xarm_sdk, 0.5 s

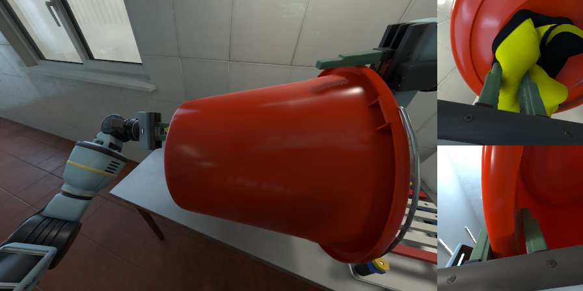R 433 -170 547, 16 97 -15, -2 -15 -99, 28. L 534 113 368, -17 -98 5, -50 4 -86, 21. Base. Head 0 40. Camera 179 0 614, 77 0 -64, 0 -100 0
right.set_servo_cartesian([433.1, -169.8, 547.1, -98.9, -0.1, -9.5])
right.set_gripper_position(218)
left.set_servo_cartesian([533.6, 113.2, 367.7, -86.5, -30.0, 168.5])
left.set_gripper_position(166)
base.move(0.0, 0.0, 0.0)
head.move(0.1, 39.9)

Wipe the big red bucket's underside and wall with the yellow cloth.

right.set_servo_cartesian([431.3, -167.1, 550.5, -96.0, 0.1, -8.7])
right.set_gripper_position(0)
left.set_servo_cartesian([486.1, 117.2, 284.6, -86.4, -30.0, 168.8])
left.set_gripper_position(100)
base.move(0.0, -0.2, 0.0)
